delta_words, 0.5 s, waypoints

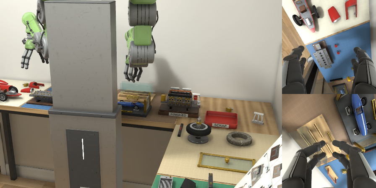R -42 600 1947, 0 100 -1, -65 -1 -76, 17, tips 18 -16 147, 18 17 147, -18 17 147, -18 -17 146. L -620 525 1999, 0 100 0, 59 0 81, 126, tips 18 74 147, 18 -74 147, -18 -74 147, -18 74 147. Base. Camera 733, 0 34 94, 100 0 0

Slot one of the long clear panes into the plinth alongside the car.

R right 50 down 6 away 52 ccw 25 open 1i500500500m500500500r500500500 L right 0
